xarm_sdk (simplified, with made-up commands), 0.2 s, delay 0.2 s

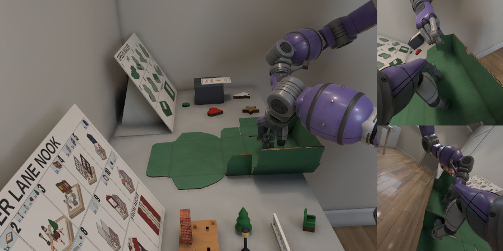R 439 -125 839, 4 27 -96, 15 95 28, 28, tips 16 17 107, 16 77 107, 6 44 74, -10 40 66. L 504 -4 797, 2 0 -100, -13 99 0, 64, tips 15 -7 125, 24 -86 126, 6 -86 125, -10 -40 66. Base. Camera 707 864 1273, 2 -92 -40, -100 1 -7
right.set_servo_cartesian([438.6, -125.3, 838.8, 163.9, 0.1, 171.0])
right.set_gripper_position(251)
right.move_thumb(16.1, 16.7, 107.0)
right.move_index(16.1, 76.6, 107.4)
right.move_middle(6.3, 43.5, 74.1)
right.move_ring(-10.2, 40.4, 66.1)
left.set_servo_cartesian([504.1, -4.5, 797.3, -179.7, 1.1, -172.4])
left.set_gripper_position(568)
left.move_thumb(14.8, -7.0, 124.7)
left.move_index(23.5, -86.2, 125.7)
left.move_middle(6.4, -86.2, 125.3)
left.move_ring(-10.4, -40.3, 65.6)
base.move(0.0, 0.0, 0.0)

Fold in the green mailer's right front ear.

right.set_servo_cartesian([423.9, -81.6, 837.8, 163.9, 0.2, 182.2])
right.set_gripper_position(245)
right.move_thumb(15.5, 17.5, 106.8)
right.move_index(15.8, 76.7, 107.4)
right.move_middle(6.3, 43.6, 74.2)
right.move_ring(-10.2, 40.4, 65.4)
left.set_servo_cartesian([501.2, -1.8, 782.9, -180.1, 0.6, -172.6])
left.set_gripper_position(408)
left.move_thumb(15.8, -14.8, 124.4)
left.move_index(23.6, -83.0, 125.5)
left.move_middle(6.5, -82.8, 124.6)
left.move_ring(-10.4, -40.3, 61.3)
